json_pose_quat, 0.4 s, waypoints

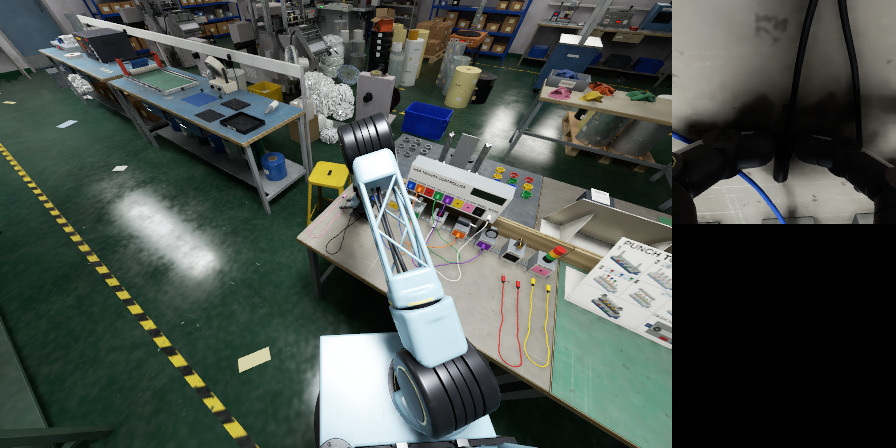R 838 15 4, 19 -11 -98, 67 74 5, 13, tips 0 -19 157, 30 125 157, 0 18 160, -30 125 157. Base. Camera 17 200 901, 65 -3 -76, -5 -100 0
{"arm": {"position": [0.838, 0.015, 0.004], "rotation": [0.110, 0.362, 0.925, -0.014], "gripper": 0.013, "thumb": [0.000, -0.019, 0.157], "index": [0.030, 0.125, 0.157], "middle": [0.000, 0.018, 0.160], "ring": [-0.030, 0.125, 0.157]}, "base": [0.000, 0.000, 0.000]}

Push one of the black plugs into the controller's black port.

{"arm": {"position": [0.838, 0.016, 0.003], "rotation": [0.110, 0.362, 0.926, -0.014], "gripper": 0.001, "thumb": [0.000, -0.014, 0.158], "middle": [0.000, 0.009, 0.160]}}
